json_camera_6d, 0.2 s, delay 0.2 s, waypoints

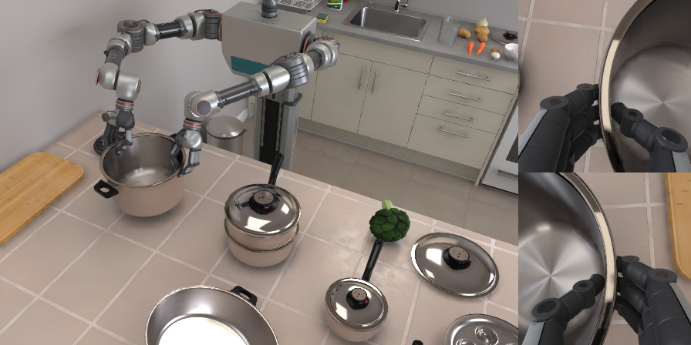R -498 -78 1647, -23 95 19, -92 -28 28, 0, tips 0 -8 144, 23 8 146, 0 6 146, -23 2 146. L -257 -3 1576, -23 95 20, -92 -28 28, 0, tips 0 15 143, 23 -2 146, 0 0 144, -23 5 142. Base. Camera 1182, 5 -78 -63
{"right": {"position": [-0.498, -0.078, 1.647], "rotation": [-0.320, 0.110, -0.941, -0.918, -0.280, 0.280], "gripper": 0.000, "thumb": [0.000, -0.008, 0.144], "index": [0.023, 0.008, 0.146], "middle": [0.000, 0.006, 0.146], "ring": [-0.023, 0.002, 0.146]}, "left": {"position": [-0.257, -0.003, 1.576], "rotation": [-0.319, 0.116, -0.941, -0.918, -0.283, 0.277], "gripper": 0.000, "thumb": [0.000, 0.015, 0.143], "index": [0.023, -0.002, 0.146], "middle": [0.000, 0.000, 0.144], "ring": [-0.023, 0.005, 0.142]}, "base": [0.000, 0.000, 0.000]}

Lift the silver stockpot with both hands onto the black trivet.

{"right": {"position": [-0.464, -0.102, 1.643], "rotation": [-0.403, 0.071, -0.913, -0.871, -0.337, 0.358], "gripper": 0.000, "thumb": [0.000, 0.020, 0.124], "index": [0.023, -0.008, 0.138], "middle": [0.000, -0.011, 0.137], "ring": [-0.023, -0.013, 0.138]}, "left": {"position": [-0.234, -0.011, 1.550], "rotation": [-0.404, 0.074, -0.912, -0.868, -0.346, 0.356], "gripper": 0.000, "thumb": [0.000, -0.013, 0.127], "index": [0.023, 0.015, 0.136], "middle": [0.000, 0.012, 0.138], "ring": [-0.023, 0.012, 0.139]}, "base": [0.000, 0.001, 0.000]}
